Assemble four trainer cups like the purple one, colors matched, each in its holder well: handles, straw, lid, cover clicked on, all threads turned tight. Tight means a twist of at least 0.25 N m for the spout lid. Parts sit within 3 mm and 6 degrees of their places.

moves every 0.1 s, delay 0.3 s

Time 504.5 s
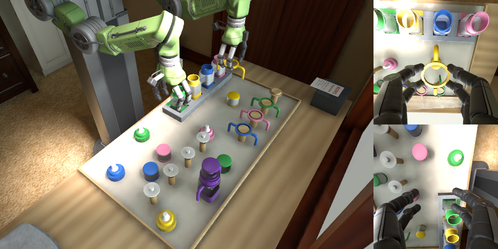C546 R489653417500600501422499563066t518459647i518541647m482541647r482459646e423611453 L541646466501600500561500580043t519529646i518470646m482471646r482529646e493613516

R492508446 L451511502e479501522
R492510446e507500486 L462520502e485507518
R492512447 L474527502500499501500
R493513447e507498483 L486526502e495513509
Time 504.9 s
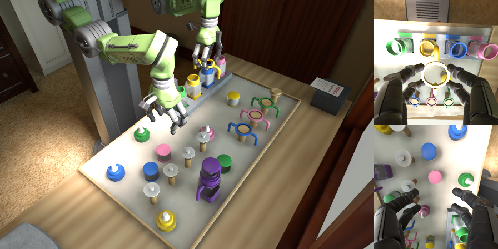C546 R485655393500600501421499562066t518459647i518541647m482541647r482459646e429610444 L519647467501600500561500580043t519529646i518470646m482471646r482529646e480612526

R493515448 L494521501500500501500
R494515454 L497514501
R495513462 L498507500
R496511472 L499502501
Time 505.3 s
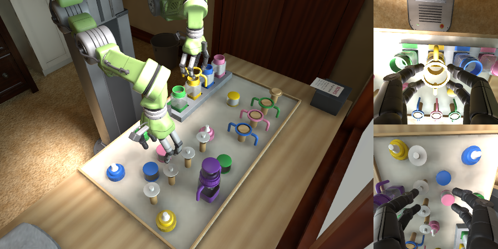C546 R481661370500600501421499562066t518459647i518541647m482541647r482459646e434608431 L509658467501600500560500580043t519529646i518470646m482471646r482529646e476617533

R497509480
R499505488
R499503494
Lt499488497i501518495m501518495r501483496
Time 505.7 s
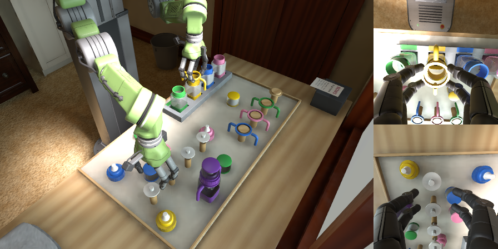C546 R479666354500600501421499562066t518459647i518541647m482541647r482459646e438607419 L509661467500600500560500580043t519529646i518470646m482471646r482529646e475619534

L500500501
hold
hold
hold
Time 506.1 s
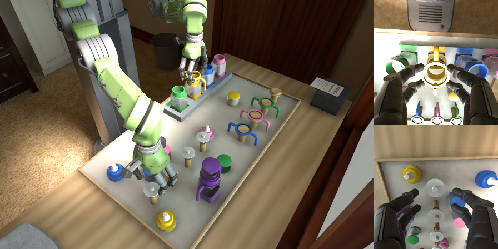C546 R479668351500600500421500562066t518459647i518541647m482541647r482459646e438607417 L509661467500600500560500580043t519529646i518470646m482471646r482529646e475619534

R500499501
R501499501
R501498502 L500500502
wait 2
L500499501
hold
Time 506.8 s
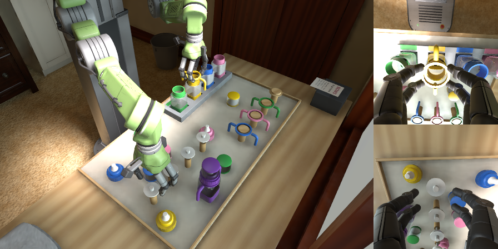C546 R479668351500600500421500562066t518459647i518541647m482541647r482459646e438607417 L509661467500600500560500580043t519529646i518470646m482471646r482529646e475619534

R499502501t500506500i500494500m500494500r500506500 L500501500503500501500
R499508500t500511500i500489500m500489500r500511500 L501504499507500504500
R500510500t500512500i500488500m500488500r500512500e501503499 L502505498510500506500e510484480
R500508500t500512500i500488500m500488500r500512500e500508500 L502504498510500505500i501518495m501518495r501483495e510483481
R500504501e500506501 L500503501507501503500
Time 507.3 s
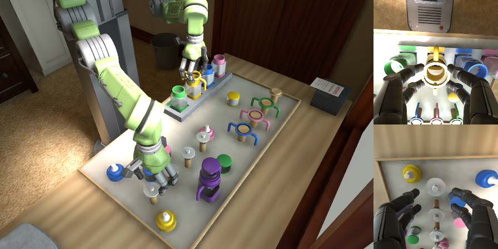C546 R479669351500600500421500562056t518465647i518536647m482536647r482464647e438608417 L509662467497600505560497580043t519529646i518470646m482471646r482529646e477617531

R499502502t500504499i500493499m500493499r500507499 L497502505
Rt500502500i500498500m500498500r500501500 L497500506498500499500
R499499502t500501500i500498500m500498500r500501500 L497501506494500498500
Rt500506499i500491498m500491498r500508498 L498502504492500496500
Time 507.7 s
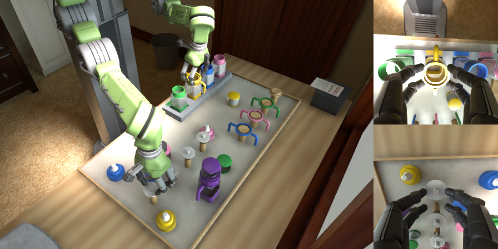C546 R479672351500600500421500562033t518476646i518525647m482524647r482476646e438609417 L509663467492598516561492579043t519529646i518470646m482471646r482529646e479612526

Rt500507498i500489497m500489497r500511497 L500502502491500495500
Rt500501501i500499501m500500501r500500501 L500502500492500496500
Ri500504502m500504502r500497502 L500502500495500497500
Rt500497501 L500501500497500499500
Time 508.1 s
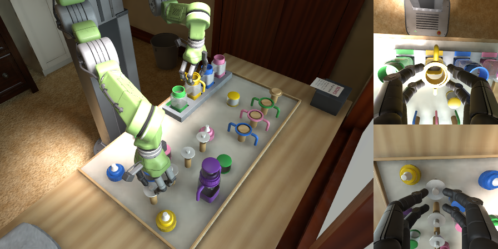C546 R479672351500600500421500562023t518480646i518519646m482519646r482480645e438609417 L509664468496600507561496579043t519529646i518470646m482471646r482529646e477616531

Ri500502500
Rm500501500r500499500
hold
hold
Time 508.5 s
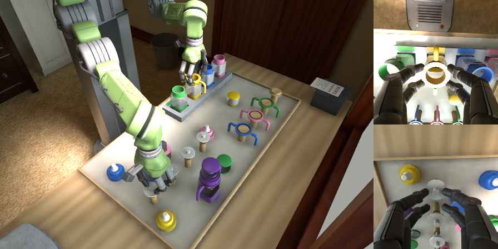C546 R479672351500600500421500562026t518479647i518521647m482520647r482480647e438609417 L509665468500600500561500579043t519529646i518470646m482471646r482529646e475620535

L499503501i501518495m501518495r501483495
L499505501i501518495m501518495r501483495
L500504501i501518495m501518495r501483495
L500502501i501518495m501518495r501483496
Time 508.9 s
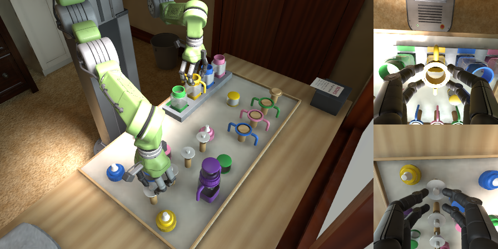C546 R479672351500600500421500562026t518479646i518521646m482521647r482479647e438609417 L509665468500600500561500579043t519529646i518470646m482471646r482529646e475620535

L500501501i501518495m501518495r501483496
Li501518495m501518495r501483495
Li501518495m501518495r501483495
Li501518495m501518495r501483495
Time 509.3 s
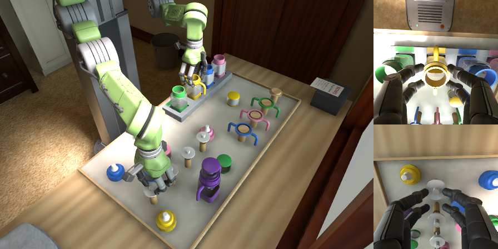C546 R479672351500600500421500562026t518479646i518521646m482521647r482479647e438609417 L509667468500600500561500579043t519529646i518470646m482471646r482529646e475621535

Rt500502500i500497500m500497500r500503500 Lt500491498i501514497m501514497r501487497
Rt500505500i500495500m500495500r500505500 Lt500497499i500505499m500505499r500496499
Rm500495500 Lt500501500i500499500m500499500r500501500
Rt500505500i500495500m500495500r500505500 Lt500501500i500499500m500499500r500501500
Rt500505500i500495500m500495500r500505500 Lt500501500i500498500m500498500r500501500
Rt500505500i500495500m500494500r500505500 Lt500502500i500498500m500498500r500502500
Rt500505500i500495500m500494500r500505500 Lt500506500i500495500m500494500r500506500
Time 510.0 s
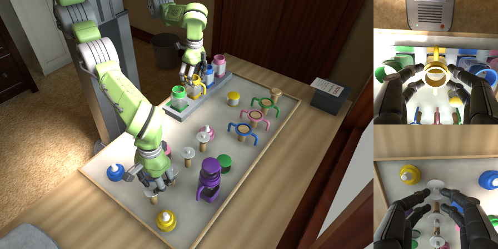C546 R479672351500600500421500562018t518483646i518517647m482517647r482483647e438609417 L509667468499600500561500579046t519531646i518469646m482470646r482530646e475621535

Rt500499500i500500499m500494500r500505500 Lt500507500i500493500m500493500r500508500
Ri500500499m500494500r500505500 Li500495500r500506500
Rm500495500r500505500
Rt500503499i500497499m500498499r500502499
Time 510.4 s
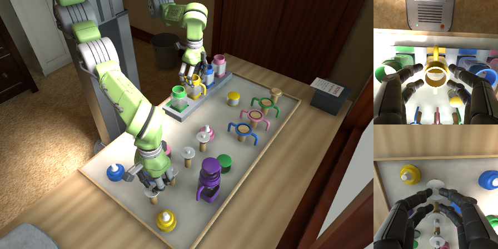C546 R479672351500600500421500562011t518487647i518514647m482510647r482489647e438609417 L509667468499600500561500579054t519535646i518465646m482465646r482535646e475621535

Rt500507498i500492498m500493497r500506497
Rt500510496i500487495m500489493r500511494
Rt500510496i500486494m500487493r500512494
Ri500486494
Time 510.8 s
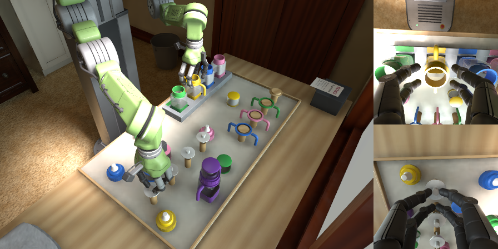C546 R479672351500600500421500562011t518487647i518514646m482506647r482492647e438609417 L509667468499600500561500579061t519539646i518461646m482461646r482539646e475621535

R500498501
R500496501 L499499501
R499491501
R499487501 L500499501
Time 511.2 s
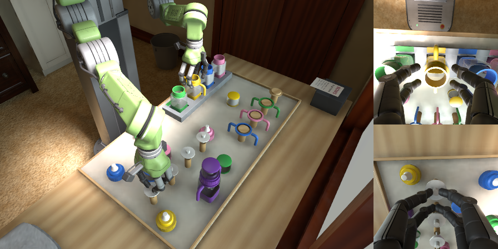C546 R479672351500600500421500562009t518488646i518513646m482505646r482494646e438609417 L509667468499600500561500579061t519539646i518461646m482461646r482539646e475621535

R500483501
R500481501
R500479501 L500499501
R499479501 L500497501
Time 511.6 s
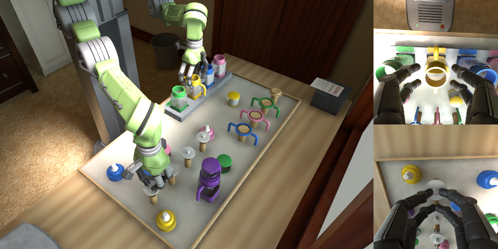C546 R479669351500600500421500562009t518488646i518513646m482505646r482494646e438608417 L509667468499600500561500579061t519539646i518461646m482461646r482539646e475620535

R499477501 L501488502
R500473503 L504480504
R502467511 L516478511
R505464521 L529481517
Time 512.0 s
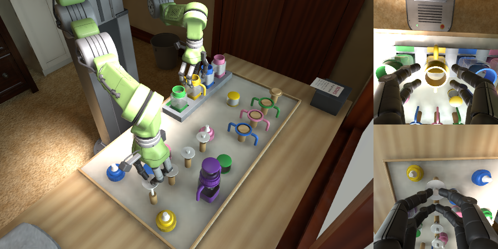C546 R479660351500600500421500562009t518488646i518513646m482505646r482494646e438605417 L509666468499600500561500579061t519539646i518461646m482461646r482539646e475620535

R509469534 L539486520
R512478545 L545491521
R513488551 L547494522500501499500
R514494553 L547496522
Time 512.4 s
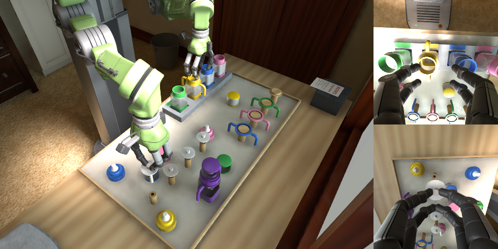C546 R481645357500600500422501562009t518488646i518513646m482505646r482494646e438599422 L518657473499600500561501579061t519539646i518461646m482461646r482539646e476614533

R514498554 L545498523
R513500554 L543500524
R513501553 L538503524
R513501553 L530506522
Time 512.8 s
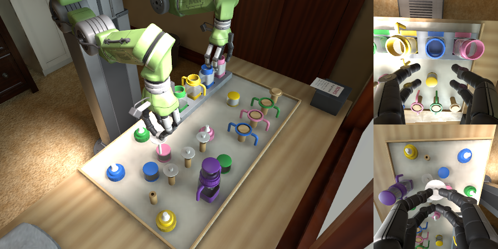C546 R486640376500600499422501562009t518488646i518513646m482505646r482494646e436600432 L536655481499600499561501579062t519539646i518461646m482461646r482539646e481612530

R513500554 L519507519
R513500553 L510507516501501499500
R513501553 L502505510
R513500553 L498503505500500499500
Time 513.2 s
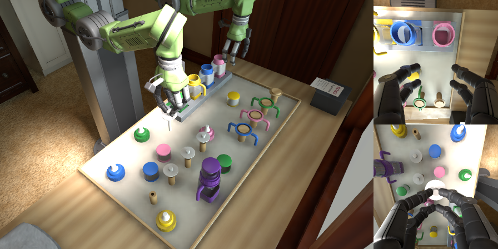C546 R493640402500600499422501562009t518488646i518513646m482505646r482494646e432602445 L554657491499600499561501579062t519539646i518461646m482461646r482539646e489612528

R513500553 L497501502
R512500553
R512500553
R513500552
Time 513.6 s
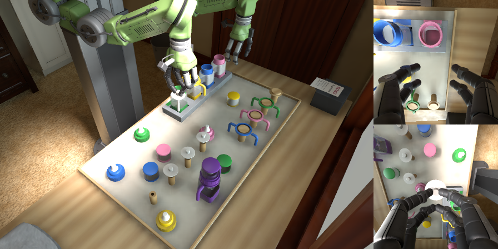C546 R498640422500600499421500562009t518488646i518513646m482505646r482494646e431603450 L556659495500600500562500578062t519539646i518461646m482461646r482539646e488613529

R513500552
R512500551
R511500546
R509500539
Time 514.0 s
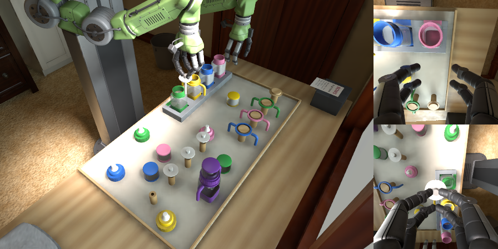C546 R505640448500600499422500562009t518488646i518513646m482505646r482494646e434605457 L556659495500600500562500579062t519539646i518461646m482461646r482539646e488613529

R507500530
R505501522
R502502513
R500502506
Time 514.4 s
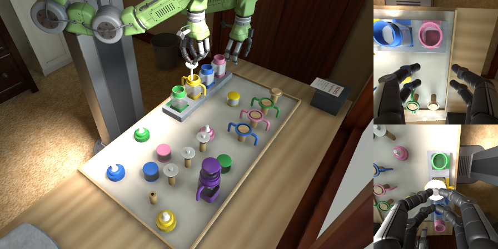C546 R510640465500600499421500562009t518488646i518513646m482505646r482494646e438606460 L556659495500600500562500579062t519539646i518461646m482461646r482539646e488613529

hold
R499500500
hold
hold
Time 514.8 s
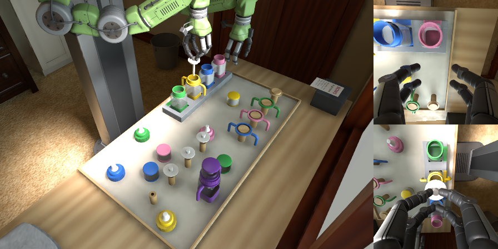C546 R512641472500600500422500562009t518488646i518513646m482505646r482494646e441607462 L556659495500600500562500579062t519539646i518461646m482461646r482539646e488613529

hold
hold
R498500499 L498499500
R497500499 L498499499
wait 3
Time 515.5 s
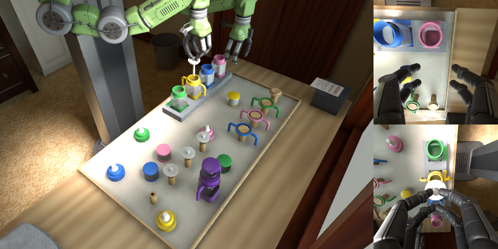C546 R512642472500600500421500562009t518488646i518513646m482505646r482494646e441607462 L555659495500600500562500579062t519539646i518461646m482461646r482539646e488613529

R498510499 Le499495500
R498521499
R498528499
R499530499
R499527500
